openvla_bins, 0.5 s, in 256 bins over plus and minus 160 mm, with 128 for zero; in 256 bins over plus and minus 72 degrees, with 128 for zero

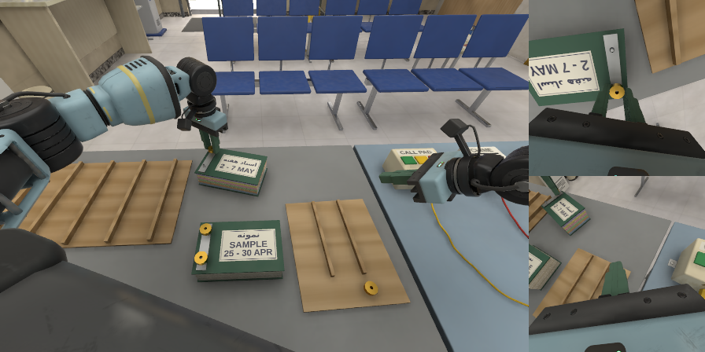R 274 4 485, -47 3 88, 76 -50 42, 0. L -157 -88 652, -1 67 74, -84 -41 36, 25. Base. Head 18 48. Camera 505, 0 -67 -74

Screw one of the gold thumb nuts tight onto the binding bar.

128 128 128 128 128 128 0 127 128 128 128 114 112 106 128 128 128 128 128
